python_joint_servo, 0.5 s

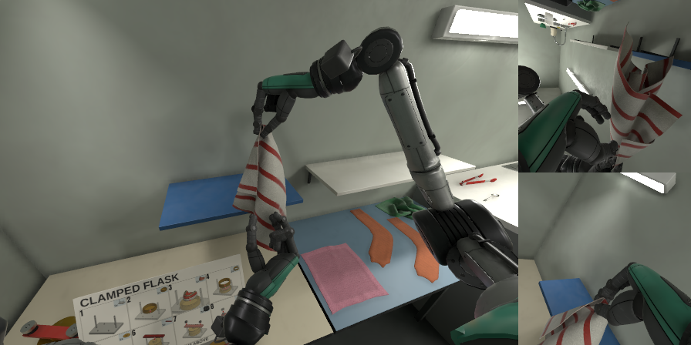R joints 61 44 -16 117 75 -84 12, 456 -142 1432, 32 28 -90, 69 58 43, 0, tips 16 37 125, 23 50 126, 8 49 126, -10 43 56, -22 41 51. L joints 62 21 -105 123 -55 -69 -24, 368 -123 1261, 82 -6 57, -13 95 28, 36, tips 15 -21 125, 23 -72 125, 6 -72 125, -10 -40 66, -22 -39 60. Torso joints 450. Base. Head -17 28. Camera 88 -26 1537, 84 -25 -48, -29 -96 0
right.servo_j([1.058, 0.765, -0.287, 2.050, 1.301, -1.473, 0.211])
right.gripper.move(0.000)
right.move_thumb(0.016, 0.037, 0.125)
right.move_index(0.023, 0.050, 0.126)
right.move_middle(0.008, 0.049, 0.126)
right.move_ring(-0.010, 0.043, 0.056)
right.move_little(-0.022, 0.041, 0.051)
left.servo_j([1.085, 0.374, -1.825, 2.149, -0.964, -1.211, -0.426])
left.gripper.move(0.036)
left.move_thumb(0.015, -0.021, 0.125)
left.move_index(0.023, -0.072, 0.125)
left.move_middle(0.006, -0.072, 0.125)
left.move_ring(-0.010, -0.040, 0.066)
left.move_little(-0.022, -0.039, 0.060)
torso.move(0.450)
base.move(0.000, 0.000, 0.000)
head.move(-0.292, 0.497)

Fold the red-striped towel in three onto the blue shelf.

right.move_thumb(0.017, 0.061, 0.116)
right.move_index(0.020, 0.038, 0.120)
right.move_middle(0.005, 0.039, 0.119)
right.move_ring(-0.011, 0.042, 0.056)
right.move_little(-0.021, 0.041, 0.051)
left.gripper.move(0.035)
left.move_thumb(0.015, -0.021, 0.124)
left.move_little(-0.021, -0.039, 0.060)
